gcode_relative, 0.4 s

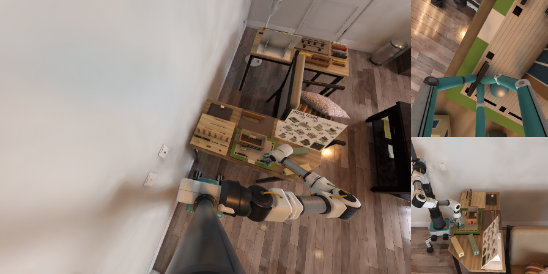R 354 -447 50, -4 2 -100, 99 -14 -4, 5, tips 0 -12 199, 5 5 198, -5 5 198. Base. Camera 28 0 1213, 35 8 -93, 20 -98 -1

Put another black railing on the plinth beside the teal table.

G91 G1 X0.1 Y-0.9 Z3.2 A0.0 B0.0 C0.0 S12.6
M100 (thumb) 0.0 -4.4 0.5
M100 (index) 3.7 2.3 0.5
M100 (middle) -3.8 2.3 0.6
